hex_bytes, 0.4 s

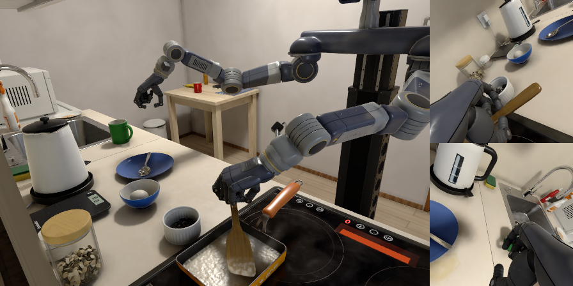R -268 279 1072, 0 100 3, -100 1 -10, 16, tips 17 25 106, 17 69 108, 6 44 74, -10 40 66, -21 39 59. L 18 383 557, -21 97 11, 98 20 5, 4, tips 18 -33 106, 20 -59 108, 7 -45 63, -10 -43 56, -22 -42 51. Camera 447, -2 38 93, 100 6 0

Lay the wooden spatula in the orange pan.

800800800800800800D478008008008008008008008008008008008008008008007FE8288CC7C57A6821FFF800800800800800800800800800800800800800800800
